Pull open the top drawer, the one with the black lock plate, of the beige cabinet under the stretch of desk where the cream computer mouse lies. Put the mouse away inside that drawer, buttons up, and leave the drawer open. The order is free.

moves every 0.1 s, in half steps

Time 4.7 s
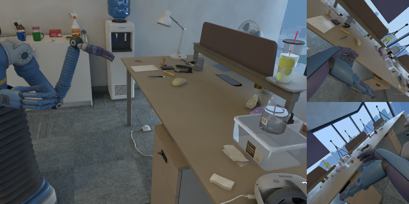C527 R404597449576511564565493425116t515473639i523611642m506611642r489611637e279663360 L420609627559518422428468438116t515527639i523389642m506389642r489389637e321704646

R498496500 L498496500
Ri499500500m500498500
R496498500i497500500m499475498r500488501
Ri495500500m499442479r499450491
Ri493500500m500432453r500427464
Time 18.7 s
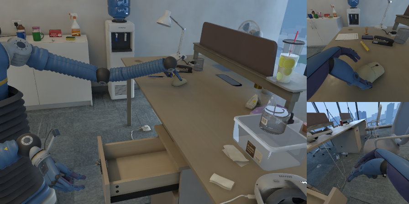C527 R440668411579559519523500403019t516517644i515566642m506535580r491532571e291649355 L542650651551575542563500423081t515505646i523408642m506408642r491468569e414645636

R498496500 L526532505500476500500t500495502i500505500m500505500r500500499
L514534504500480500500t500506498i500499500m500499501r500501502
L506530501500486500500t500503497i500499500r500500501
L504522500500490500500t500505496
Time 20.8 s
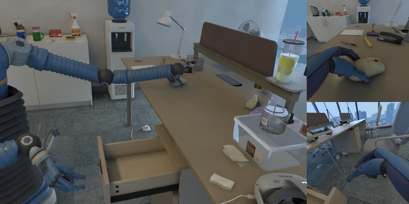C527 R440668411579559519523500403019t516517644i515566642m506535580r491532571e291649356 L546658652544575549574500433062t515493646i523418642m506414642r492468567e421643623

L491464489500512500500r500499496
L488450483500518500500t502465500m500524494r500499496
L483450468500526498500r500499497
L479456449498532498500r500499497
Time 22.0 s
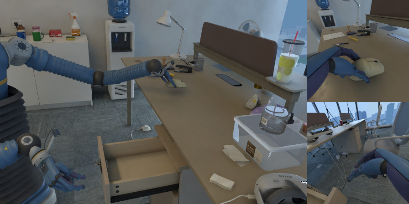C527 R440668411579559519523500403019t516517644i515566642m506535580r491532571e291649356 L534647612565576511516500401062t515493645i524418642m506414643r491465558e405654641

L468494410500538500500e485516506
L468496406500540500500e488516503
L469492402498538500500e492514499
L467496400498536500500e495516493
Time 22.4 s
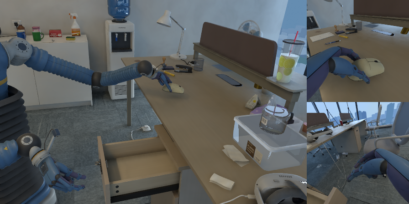C527 R440668411579559519523500403019t516517644i515566642m506535580r491532571e291649356 L527647591565575493489500401062t515493645i524418642m506414643r491465558e403657643

L467496398500536500500e500516486
L467492396500534500500e502516480
L465492396500530500500e507516473
L465494396498528500500e509516469
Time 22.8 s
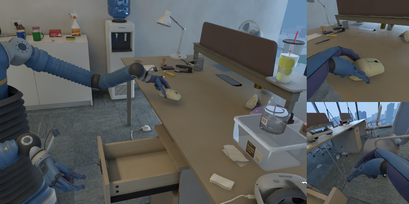C527 R440668411579559519523500403019t516517644i515566642m506535580r491532571e291649356 L521647569562576478465500406062t515493645i524418642m506414643r491465558e403659640

L467494398498526500500e510518465
L467494396500526500500e513518459
L467494396500526500500e515516455
L467494394500526500500e515516453
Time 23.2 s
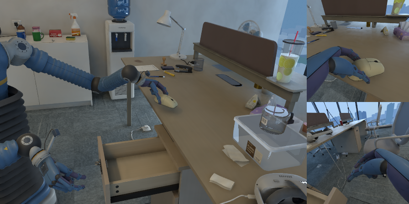C527 R440668411579559519523500403019t516517644i515566642m506535580r491532571e291649356 L514647547556576467449500414062t515493645i524418642m506414643r491465558e405662632

L467496396500524500500e515516451
L467494396498524500500e516514449
L467492396498526500500e514514449
L467494396500526500500t502467500e514512445
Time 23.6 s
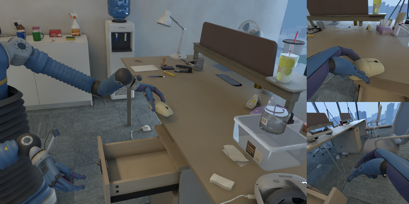C527 R440668411579559519523500403019t516517644i515566642m506535580r491532571e291649356 L507647524549576457434500425062t515493645i524418642m506414643r491465558e409665622

L467494394500524500500e514512443
L467496394498524500500e515512441
L467496394498524500500e515512441
L469498396500524500500e513510441
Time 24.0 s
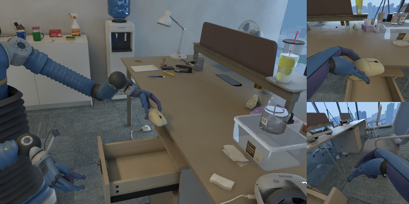C527 R440668411579559519523500403019t516517644i515566642m506535580r491532571e291649356 L500646502541576449422500437063t515494645i524418642m506414643r491465558e412667611

L471516402500524498500e504514446
L473540413498522498500e495524457
L479572435498516500500e483534474
L488592462500508500500e473540491
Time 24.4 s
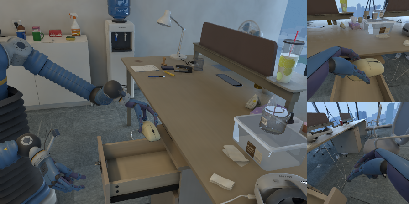C527 R439669411579559519523500403019t516517644i515566642m506535580r491532571e291649356 L495655483533576444414500449063t515494645i524419642m506414643r491465558e411671602

L494592485500504500500e470538503
L494588495e469534509
L498572500e475528509
L498554502t503467501i497522496m500523494e479520506
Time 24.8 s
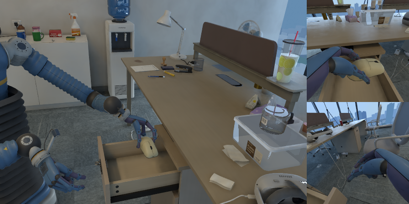C527 R439668411579559519523500403019t516517644i515566642m506535580r491532571e291649356 L494674481532576443413500451062t515494645i524419642m506414643r491465558e406678604

L498534502e486514502
hold
hold
hold
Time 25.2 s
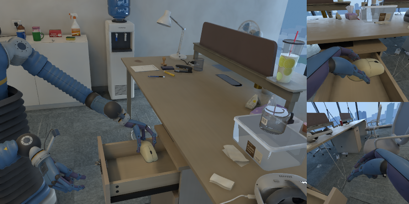C527 R440668411579559519523500403019t516517644i515566642m506535580r491532571e291649356 L494679481532576443413500451062t515494645i523419643m506414643r491465558e404679604

hold
hold
L500496502
L500496500
L500496500
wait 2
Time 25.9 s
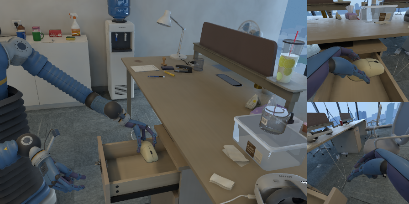C527 R440668411579559519523500403019t516517644i515566642m506535580r491532571e291649356 L494679481532576443413500451062t515494645i523419643m506414643r491465558e404679604

L502516502
L504538502
L506560503t501468501e484520502
L508570503e481520504
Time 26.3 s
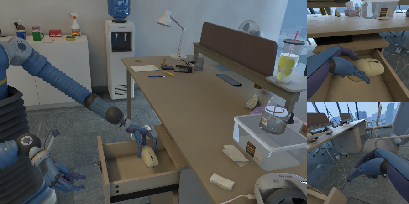C527 R439668411579559519523500403019t516517644i515566642m506535580r491532571e291649356 L496688481532576443413500451062t515494645i523419643m506414643r491465558e402682605

L511580505e480522502
L513582506e478522498
L517576508e482518496
L517562508e487514494
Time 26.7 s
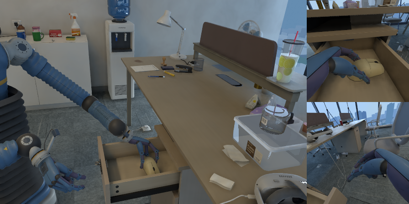C527 R440668411579559519523500403019t516517644i515566642m506535580r491532571e291649356 L499705482532576443413500451062t514494645i523419643m506415643r491465558e398685605

L511550505e489512495
L506538503e491512493
L502524500e493508493
L500514500e495506493
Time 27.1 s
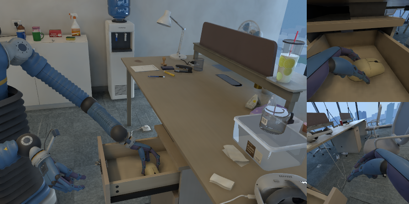C527 R440668411579559519523500403019t516517644i515566642m506535580r491532571e291649356 L501713483532576443413500451062t514494645i523419643m506415643r491465558e396687605

L498504502e498502496
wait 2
L498498500500500500500
Lm500522495
Lt501484501i499511498m500511498
Lt500501500i500501500m500501500
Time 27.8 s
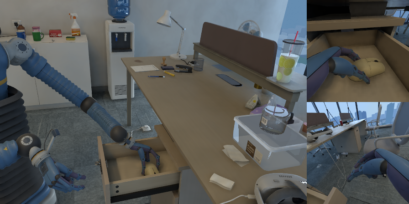C527 R439668411579559519523500403019t516517644i515566642m506535580r491532571e291649356 L500713483533575443413500451063t514494645i523419643m506415643r491465558e395688605

Lt500502502i500499500m500500499
Lm500500499
L500498500t501496499i500499500m500499500
Lt500500497i500498500m500498500
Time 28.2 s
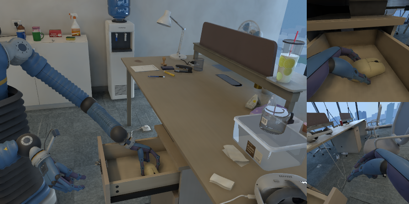C527 R440668411579559519523500403019t516517644i515566642m506535580r491532571e291649356 L500714483532575443413500451066t515496647i524418643m506414643r491465558e396688605

Lt500506496i500495500m500494500r500500501
Lt500514496i500492500m500491500r500502506
Lt500518495i500489499m500492499
Lt501507499i500493499m500494499r500502507
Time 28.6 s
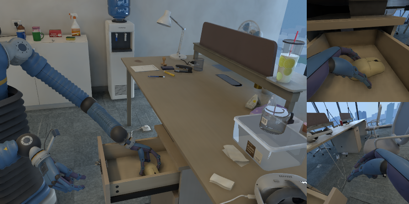C527 R440668411579559519523500403019t516517644i515566642m506535580r491532571e291649356 L501714483532575443413500451087t515509641i524409643m507405643r491466562e396688605

L498496500t501502501r501501506
Lt500501501m500502500r501502506
L498486500t500503500i500501500
L496472500t500502498m500503500r500501502
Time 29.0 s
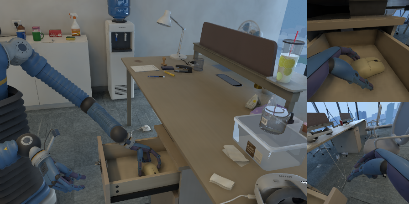C527 R440668411579559519523500403019t516517644i515566642m506535580r491532571e291649356 L500713483532575443413500451091t515511643i524406642m507405642r492469569e396688605

L492452499t500501500r500500501
L488434499t500498502e514486500
L486414496498500500500e520482500
L482398496494500497500t500499501e520480500
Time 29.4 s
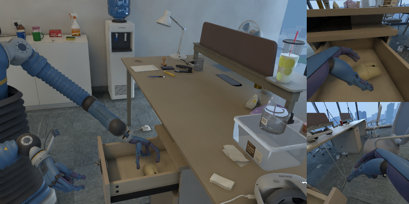C527 R440668411579559519523500403019t516517644i515566642m506535580r491532571e291649356 L498701482533575443413500451091t515512644i524406642m506406642r492469570e398685606

L478390496492500495500e516482502
L478386496490500495500e516484500
L478388496489500495500e514486498
L478390496487500493500e515488496
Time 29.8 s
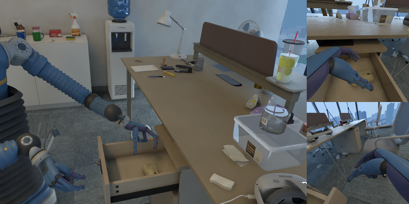C527 R439668411579559519523500403019t516517644i515566642m506535580r491532571e291649356 L494678481535570438413500451091t515512644i524406642m506406642r492469570e401682607

L478394496489500493500e515486496
L480406496490500495500e513488491
L484422496490500495500e511490491
L486440496492502495500
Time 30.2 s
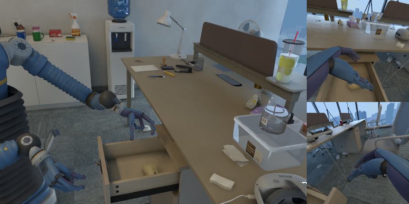C527 R440668411579559519523500403019t516517644i515566642m506535580r491532571e291649356 L491659480538563433413500450091t515512644i524406642m507406642r492469570e404679606

L490460499
hold
L498492500498500500500
hold
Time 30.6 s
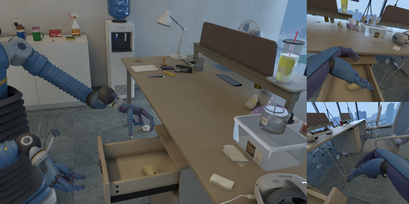C527 R440668411579559519523500403019t516517644i515566642m506535580r491532571e291649356 L490654480539562431413500451091t515512644i524406642m507406642r492469570e405678605

hold
hold
hold
hold
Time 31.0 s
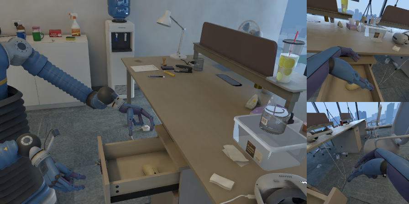C527 R440668411579559519523500403019t516517644i515566642m506535580r491532571e291649356 L490654480539561431413500451091t515512644i524406642m507406642r492469570e405678605

hold
hold
hold
hold
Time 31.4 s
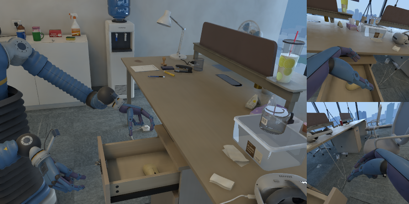C527 R440668411579559519523500403019t516517644i515566642m506535580r491532571e291649356 L490654480539561431413500451091t515512644i524406642m507406642r492469570e405678605

done
